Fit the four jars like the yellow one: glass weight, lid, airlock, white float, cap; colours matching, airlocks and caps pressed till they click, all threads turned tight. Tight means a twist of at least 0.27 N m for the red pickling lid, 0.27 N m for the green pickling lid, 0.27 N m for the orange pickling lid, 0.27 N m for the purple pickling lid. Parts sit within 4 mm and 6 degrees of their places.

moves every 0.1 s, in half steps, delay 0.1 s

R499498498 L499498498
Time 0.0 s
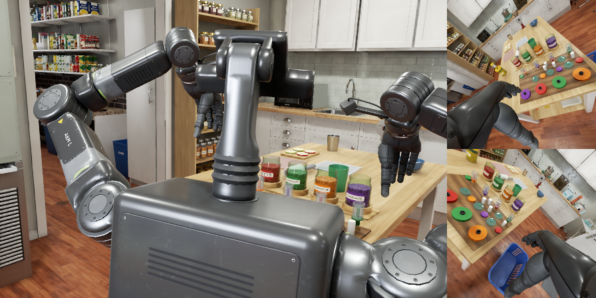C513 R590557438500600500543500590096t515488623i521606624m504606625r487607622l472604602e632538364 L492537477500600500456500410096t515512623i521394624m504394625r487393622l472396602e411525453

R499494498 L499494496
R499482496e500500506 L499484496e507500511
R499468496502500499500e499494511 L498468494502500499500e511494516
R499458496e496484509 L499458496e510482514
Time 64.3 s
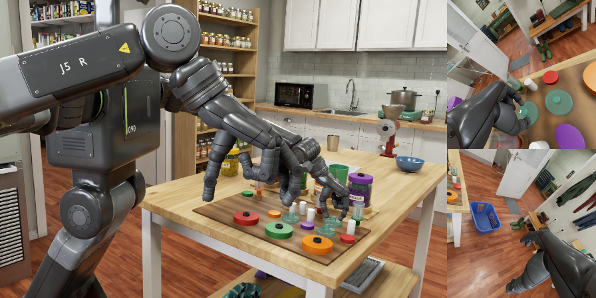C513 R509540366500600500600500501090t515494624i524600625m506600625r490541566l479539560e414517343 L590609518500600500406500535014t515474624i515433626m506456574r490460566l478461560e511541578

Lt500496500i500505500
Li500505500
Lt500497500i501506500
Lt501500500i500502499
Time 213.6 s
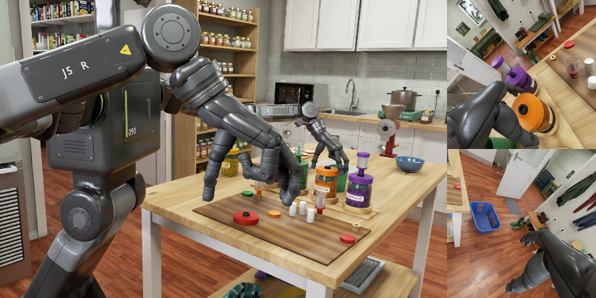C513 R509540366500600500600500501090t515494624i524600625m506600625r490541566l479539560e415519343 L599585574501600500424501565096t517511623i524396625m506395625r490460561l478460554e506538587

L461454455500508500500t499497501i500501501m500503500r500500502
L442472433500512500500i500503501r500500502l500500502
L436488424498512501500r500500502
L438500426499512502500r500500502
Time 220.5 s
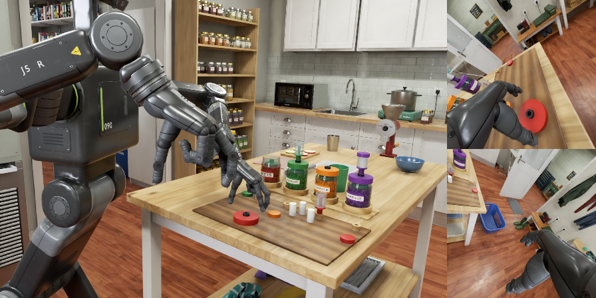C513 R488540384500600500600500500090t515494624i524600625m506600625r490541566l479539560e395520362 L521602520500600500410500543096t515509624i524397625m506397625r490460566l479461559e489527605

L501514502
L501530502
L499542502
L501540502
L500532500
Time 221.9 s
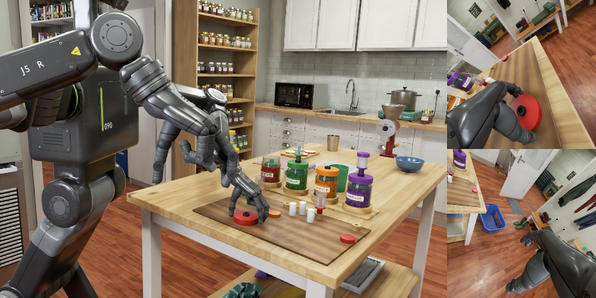C513 R488540384500600500600500500090t515494624i524600625m506600625r490541566l479539560e395520362 L521613520500600500410500543085t515503624i524403625m506402625r490460566l479461559e490533603

Lt500494500i500505500m500505500
Lt500494500m500505500
Lt500494500i500504500m501505500
Lt500493501i500502500m500502500
Lt501481500i500508501m500508500r500500498l500500498
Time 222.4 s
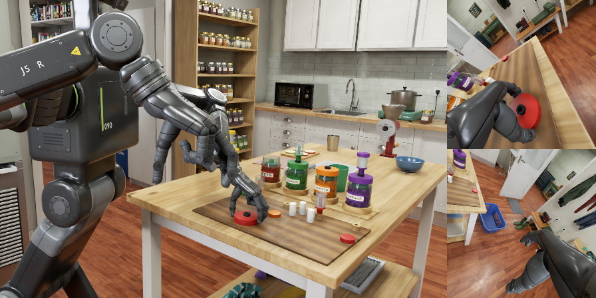C513 R488540384500600500600500500090t515494624i524600625m506600625r490541566l479539560e395520362 L521613520500600500410500543076t515498624i524407625m506407625r490460566l479461559e490533603

Lt502469498i499514501m500514499r500500497
Lt502466496i499517500m500517498l501500497
Li499518500r500500497
Lm500517498r500500497l501499498
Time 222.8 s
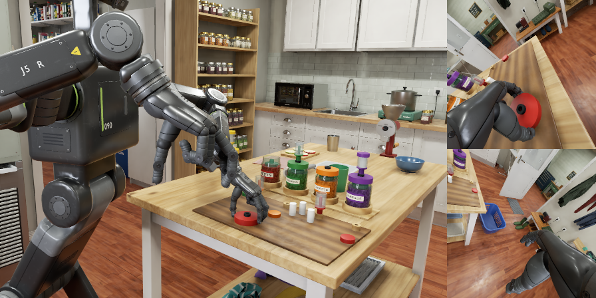C513 R488540384500600500600500500090t515494624i524600625m506600625r490541566l479539560e395520362 L521613520500600500410500543073t515495625i524407625m506407625r490460563l479461557e490533603

Lt502467496l501500498
Lr500500497l500500498
L501482502498496501500
L502452506498490501500i498517500r500499497l500500498e498474509
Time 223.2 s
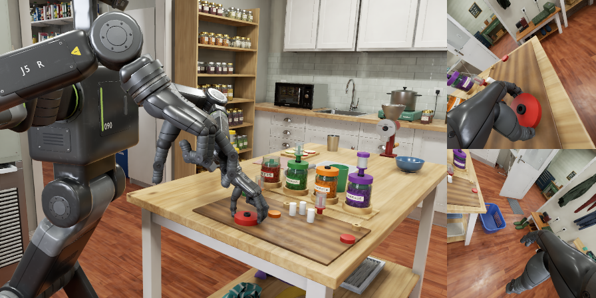C513 R488540384500600500600500500090t515494624i524600625m506600625r490541566l479539560e395520362 L521612520500600500409500542073t515495625i524407626m506407625r490460559l479460554e489532604

L507424525500476500500e491464519
L516410552500456500500r500499498l500499498e481462528
L524420582500440500500e472466533
L533440605500428500500e466472536
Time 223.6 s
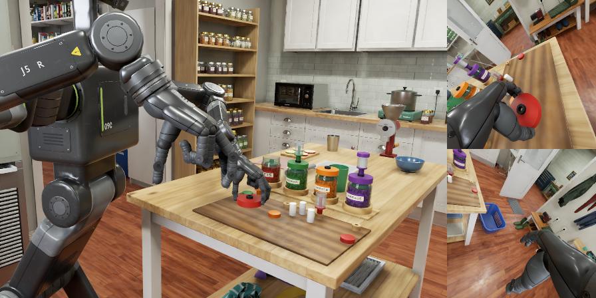C513 R488540384500600500600500500090t515494624i524600625m506600625r490541566l479539560e395520362 L524595530500600499401500515073t515495625i524407625m506407625r490459557l479460552e486525609

L536462619500424500500r499499499l500499499e465480532
L539470622500422500500
L542472623502422501500
L542472623502422501500r500498499
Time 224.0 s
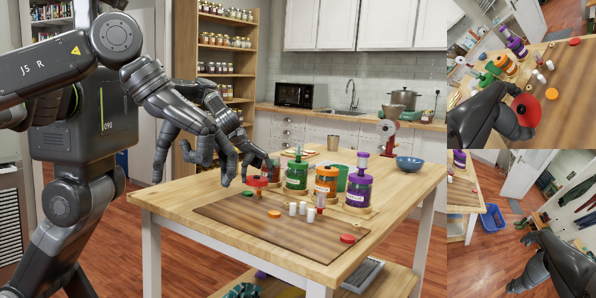C513 R488540384500600500600500500090t515494624i524600625m506600625r490541566l479539560e395520362 L531589551500600499405500468073t515495625i524407625m506407625r490458556l478459551e480522615

L539472622502422501500
L540472624500420500500
L539472622500422500500
L541472620502422499500e504488499
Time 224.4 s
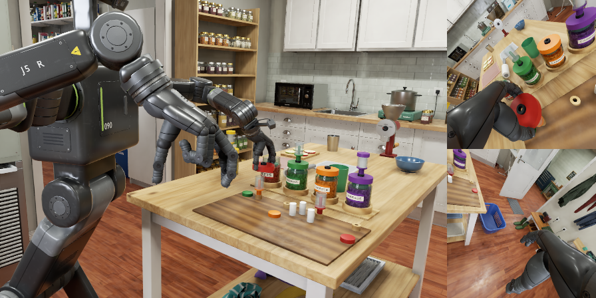C513 R488540384500600500600500500090t515494624i524600625m506600625r490541566l479539560e395520362 L541583579500600499443499418073t515495625i524407625m506407625r490457556l478459551e475520618

L541472621502422501500
L540470618502424501500
L537472614500426500500
L532478603502434499500
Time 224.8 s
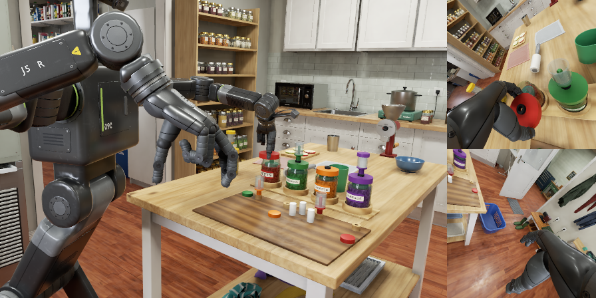C513 R488540384500600500600500500090t515494624i524600625m506600625r490541566l479539560e395520362 L549577604499600499494499400073t515495625i524407625m506407625r490457556l478459551e479519616

L523494579502450499500
L515514548502470499500
L506520521502486499500
L502512506
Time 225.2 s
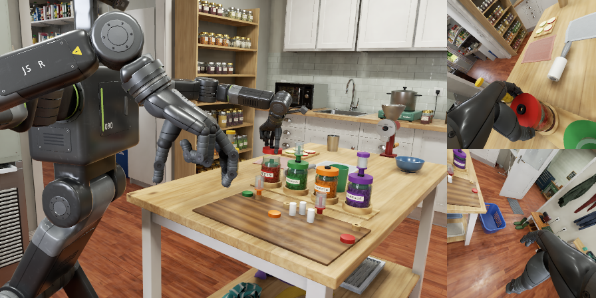C513 R489540384500600500600500500090t515494624i524600625m506600625r490541566l479539560e395520362 L553578615499600499519499402073t515495625i524407625m506407625r490457556l478459551e482520613

hold
hold
Lt501467495
L498502499
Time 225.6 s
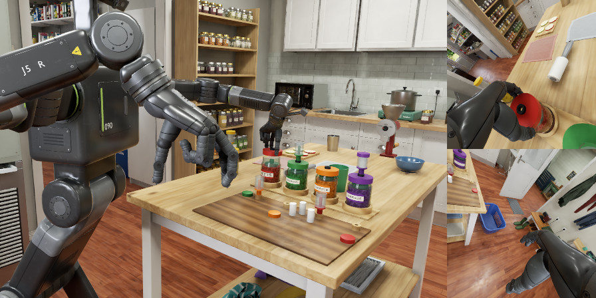C513 R489540384500600500600500500090t515494624i524600625m506600625r490541566l479539560e395520362 L553579616499600500520500402073t515495625i524407625m506407625r490457556l478459551e483520612

L495510497
L493516496
L495520497e498500501
L498520499e503498497
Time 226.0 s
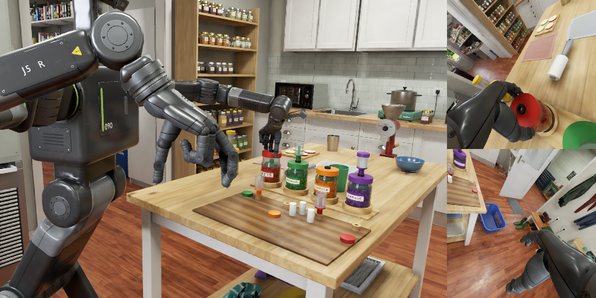C513 R489540384500600500600500500090t515494624i524600625m506600625r490541566l479539560e395520362 L552583615499600500520500402073t515495624i524407625m506407625r490457556l478459551e483521612

L500514500
L500508500
hold
hold
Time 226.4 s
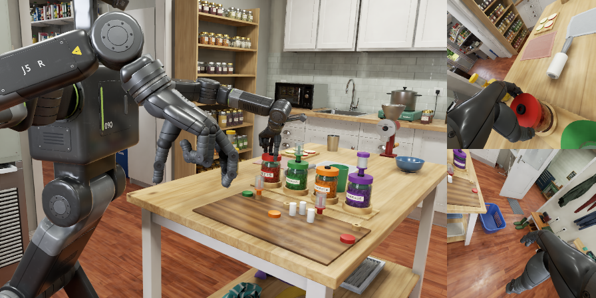C513 R489540384500600500600500500090t515494624i524600625m506600625r490541566l479539560e395519362 L552585615500600500520500402073t515495624i524407625m506407625r490457556l478459551e483521612

L498500501499520498500
L498502501499558498500
L498504501500586500500
L498504501500598500500
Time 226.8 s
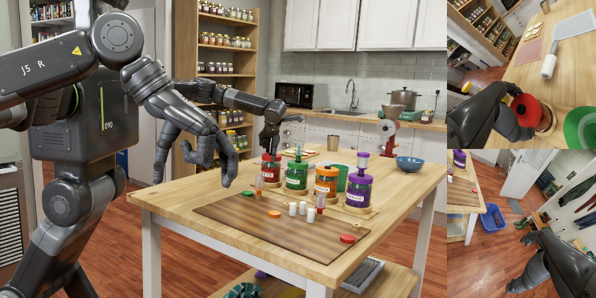C513 R489540384500600500600500500090t515494624i524600625m506600625r490541566l479539560e395519362 L552585615500600500495500400073t515495624i523407625m506407625r490457556l478459551e479521615

L498504501500600500500
L498504501500600500500
L498504501500602500500
L500504500498600501500
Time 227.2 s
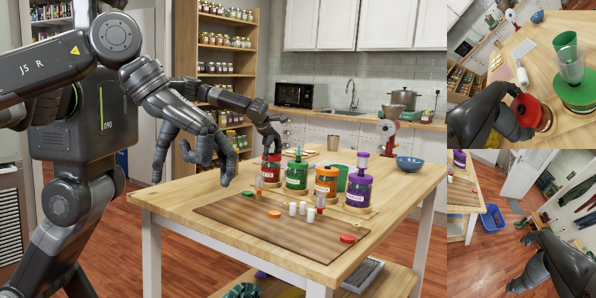C513 R488540384500600500600500500090t515494624i524600625m506600625r490541566l479539560e394519362 L552585615500600500425500433073t515495624i523407625m506407625r490457556l478459551e461519627

L500506500498600501500
L500506500500600500500
L500506500496598499500
L501504498490588501500
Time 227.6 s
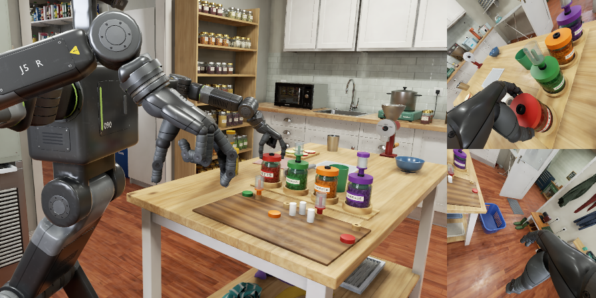C513 R488540384500600500600500500090t515494624i524600625m506600625r490541566l479539560e394519362 L552585615499600500401499488073t514495624i523407625m505407625r490457556l478459551e454518629

L501504496488586501500
L501506496494596502500
L502508499505614496500
L502506499508620492500
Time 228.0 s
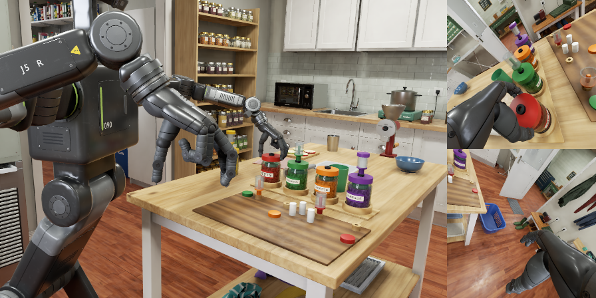C513 R488540384500600500600500500090t515494624i524600625m506600625r490541566l479539560e394519362 L552585616498600498419499558073t514496624i523408625m505408625r490457556l478459551e460520627

L504506499503612495500
L503506497499600498500
L503506495498566501500
L501506496500528500500
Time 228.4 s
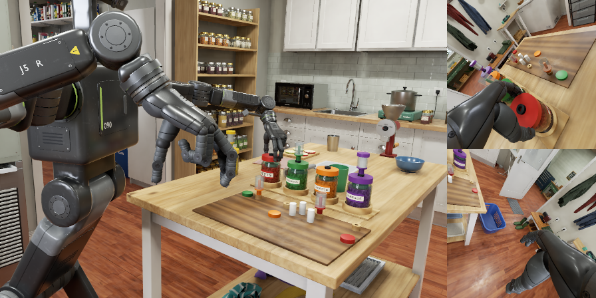C513 R488540384500600500600500500090t515494624i524600625m506600625r490541566l479539560e394519362 L552586616500600500472500596073t516496624i524408625m506408625r490457556l478459551e478525616

hold
hold
L499500498t501472498i499513501m500512499
L501500498t500489500i500505500m500505500
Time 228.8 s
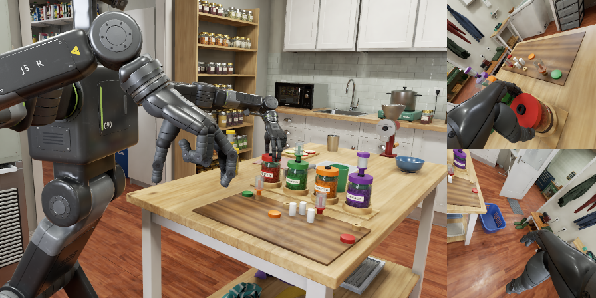C513 R488540384500600500600500500090t515494624i524600625m506600625r490541566l479539560e395519362 L552586616501600500474500597073t516496624i524408625m506408625r490457556l478459551e479525615

L501498498t500501500i500499500m500499500
L501496496t500501500i500499500
L499494498t500501500i500498500m500498500
L499492498500494500500t500501500i500498500m500497500
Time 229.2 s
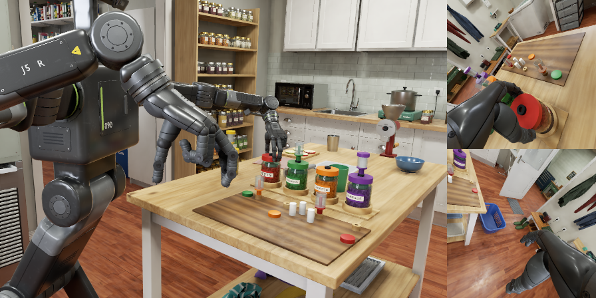C513 R488540384500600500600500500090t515494624i524600625m506600625r490541566l479539560e394519362 L552585616500600500474500597077t516500624i524407625m506407625r490457556l478459551e479525615

L499494498500464500500t500504500i500495500m500495500r500501501l500500501
L498496499500430500500t499508500i500494500m500494500r500502504l500500503
L496496499500414500500i500497500m501497500r500501503l500501503
L496496499499412498500t499502500i500501500m501500500r500502506l501502505
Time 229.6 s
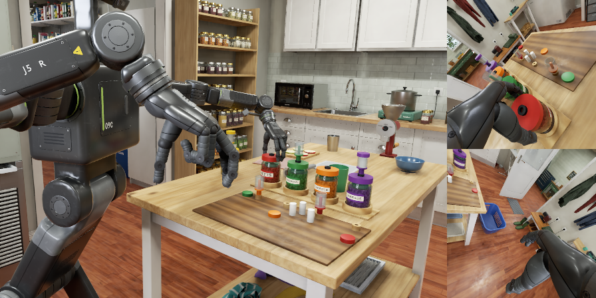C513 R489540384500600500600500500090t515494624i524600625m506600625r490541566l479539560e395519362 L552585616499600500439499579091t515507624i524400625m506401625r490458559l478459553e466522624

L496496499499414498500t500498500i500502500r500501504l501501503
L498498499500420500500r500500504l500500503
L499498496500426500500t500498500r500500503l500500502
L501498496500430500500
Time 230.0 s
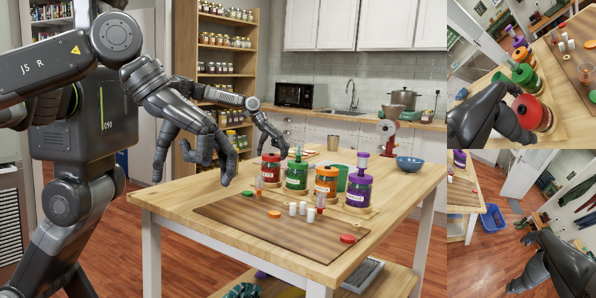C513 R488540384500600500600500500090t515494624i524600625m506600625r490541566l479539560e394519362 L552585616500600501406499534087t515505624i524403625m507402625r490459564l478460557e455519629

L499498498498428501500r500500502
L500498500500428500500r500500502l501500501
L500498500500430500500
L502498499499424498500
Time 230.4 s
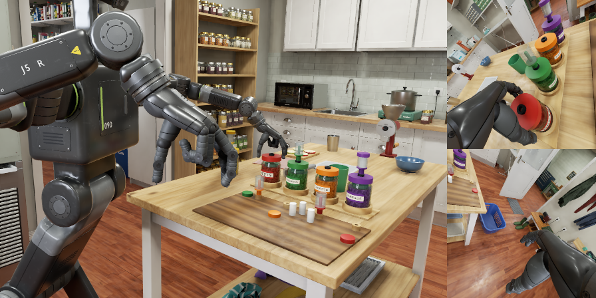C513 R488540384500600500600500500090t515494624i524600625m506600625r490541566l479539560e395519362 L551585615499600500400499491087t515504624i524403625m507402625r490459566l479460559e453518630

L502498499500412500500l500501501
L503498497502402499500
L503498497502396499500e567512472
L501498498500390500500
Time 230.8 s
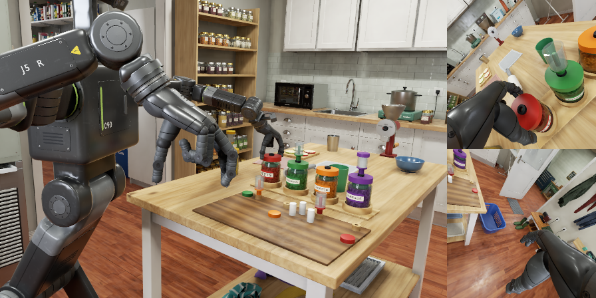C513 R488540384500600500600500500090t515494624i524600625m506600625r490541566l479539560e395519362 L552585615500600499425500434087t515504624i524403625m507402625r490459566l479461560e458520628

L502498499500388500500
L500502500501388502500e587516445
L500500500501388502500
L499496498501388502500
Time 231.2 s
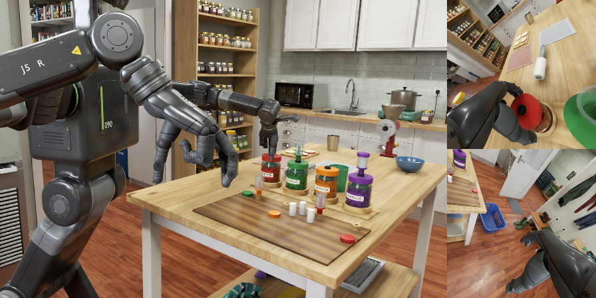C513 R489540384500600500600500500090t515494624i524600625m506600625r490541566l479539560e394519362 L552585615501600500493500400087t515504624i524402625m507402625r490459566l479461560e474523619

L499496496499388502500
L499498498499406502500
L499500498499444502500
hold
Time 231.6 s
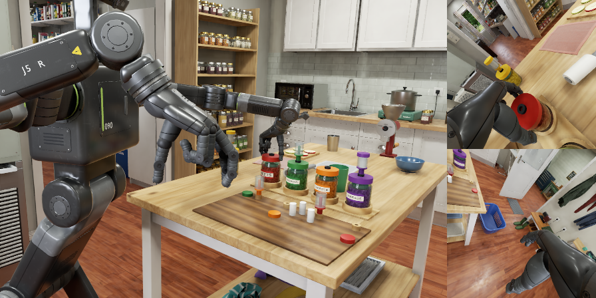C513 R489540384500600500600500500090t515494624i524600625m506600625r490541566l479539560e395520362 L553584615500600500560500420087t515504624i524402625m507402625r490459566l479461560e489526605

L496498501
hold
Lt500494500i500505500m500505500
Lt500493500
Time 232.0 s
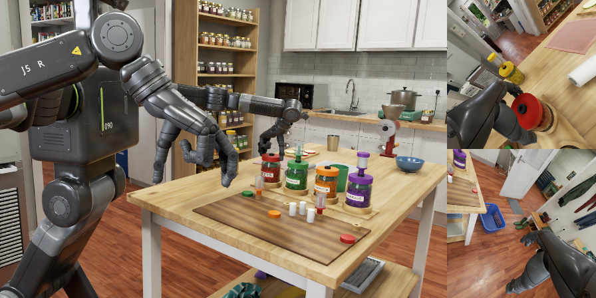C513 R488540384500600500600500500090t515494624i524600625m506600625r490541566l479539560e395520362 L552585615500600499563500422085t515503624i524404625m507403625r490459566l479461560e491527603

Lt500494500i500505500m500505500
Lt500494500i500499500m499500500
Lt500497500m500499500
L499500498t500489501i500506501m500505500r500500499l500500499
L498502501t501478500i499514501m500513500r500500497l501500498
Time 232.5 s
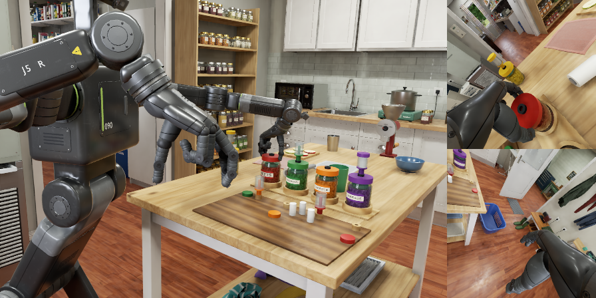C513 R489540384500600500600500500090t515494624i524600625m506600625r490541566l479539560e395520362 L552585615500600499563500422077t515497624i524404625m506405625r490459566l479461560e491527603

L498504501t502467496i499521500m500519498l501500497
L498506501r500500497
Lt502467496r500500497l501499497
L500504500r500500497
Li498518500r500500497l501499498
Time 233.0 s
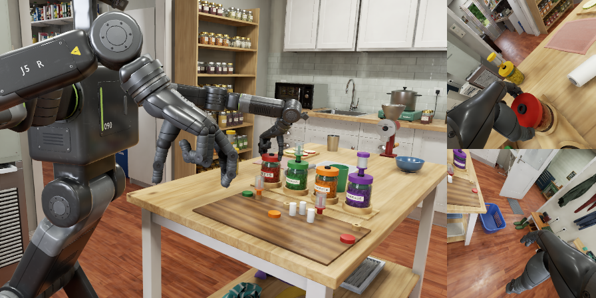C513 R488540384500600500600500500090t515494624i524600625m506600625r490541566l479539560e395520362 L552585615500600500563500422073t515495625i524407625m506407625r490460563l479461556e491527603

L500506500500514500500r500500497l500500498
L500506500500550500500
L498504501500582500500r500499497l500500498
L498506501500598500500
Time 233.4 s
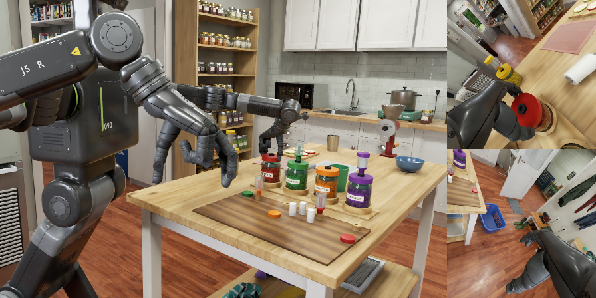C513 R488540384500600500600500500090t515494624i524600625m506600625r490541566l479539560e395520362 L552585615500600500544500410073t515495625i524407625m506407625r490460559l479460553e485526609

L498506501500600500500
L500504500500602500500r499499498l500499499
L500504500500602500500
L500506500500600500500
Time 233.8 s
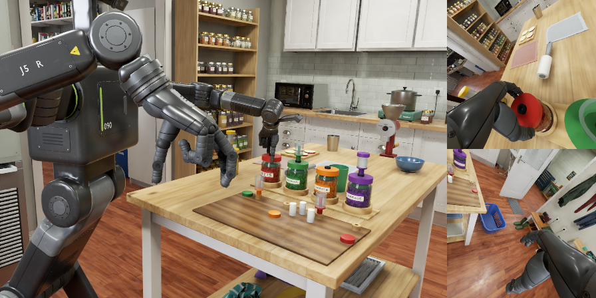C513 R488540384500600500600500500090t515494624i524600625m506600625r490541566l479539560e395520362 L552585615500600500476500403073t515495625i524407625m506408625r490458557l479460552e471524621

L500506500500600500500
L500506500500600500500r500499499l500499499
L499506498500602500500
L499508498500600500500
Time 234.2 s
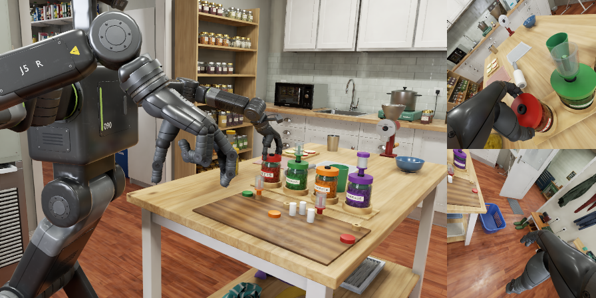C513 R488540384500600500600500500090t515494624i524600625m506600625r490541566l479539560e395520362 L552585615499600500419499441073t515495625i524407625m506408625r490458556l478459551e457520628

L501508498498600501500
L501506496496596499500
L501506496489588499500
L500508494488584501500
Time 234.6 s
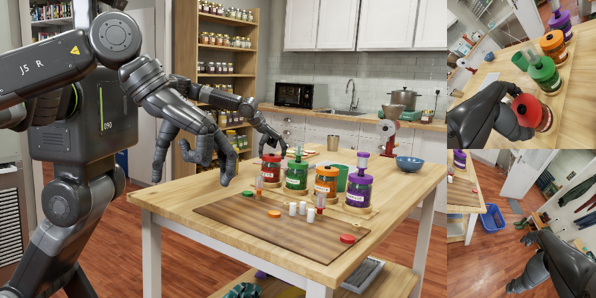C513 R488540384500600500600500500090t515494624i524600625m506600625r490541566l479539560e395520362 L552585616499600499400499504073t514495625i523407625m506408625r490457555l478458550e453519629

L501508496496596501500
L501508498507614496500
L501508498506618492500
L501506496501608496500
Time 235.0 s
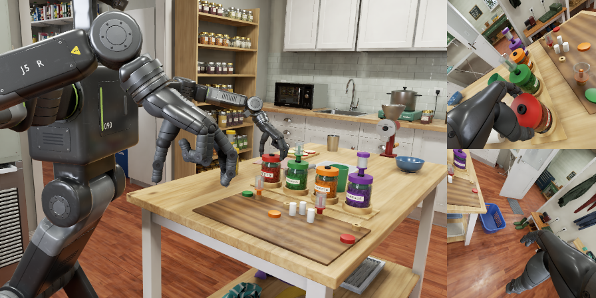C513 R488540384500600500600500500090t515494624i524600625m506600625r490541566l479539560e395520362 L552585616499600500427499568073t515495625i524407625m506408625r490457555l478458550e465523625

L501506498500602500500
L499506496500576500500
L498506494498538501500
hold
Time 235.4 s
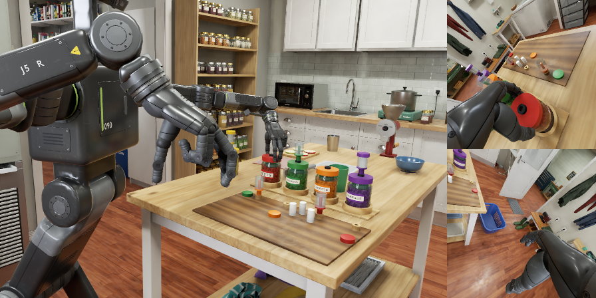C513 R488540384500600500600500500090t515494624i524600625m506600625r490541566l479539560e395520362 L552586616500600500475500597073t515496625i524408625m506408625r490457555l478458550e479527615

hold
L498498501500500500500t502467496i499516500m501514499
L498500499t501484500i499508501m500507500
L497502497498502501500t500501500i500501500m500501500
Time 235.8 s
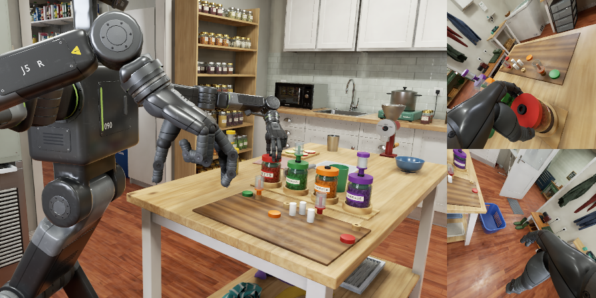C513 R488540384500600500600500500090t515494624i524600625m506600625r490541566l479539560e395520362 L552585616500600500479500598073t515496625i524408625m506408625r490457555l478458550e481527613

Lt500501500i500499500m500499500
L497500497t500501500i500498500m500498500
L498496499t500501500i500497500m500497500
L498494501500494500500t501502500i500497500m500497500
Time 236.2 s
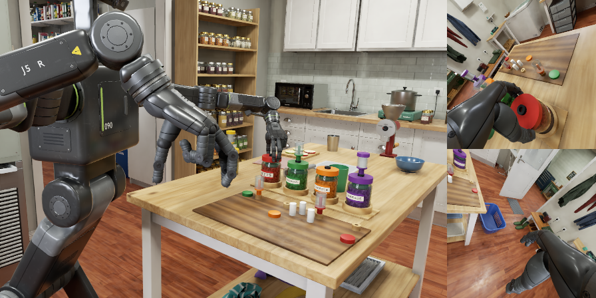C513 R488540384500600500600500500090t515494624i524600625m506600625r490541566l479539560e395520362 L552586616500600500480500598077t515499624i524406625m506407625r490457555l478458550e481528613

L500496500500466500500t501507500i500495500m500495500r500501502l500501501
L498496499500436500500t500505500i500498500m500497500r500502506l501502505
L496496499500418500500t500503500r500501505l500502504
L496496499499410498500r500501507l501501506
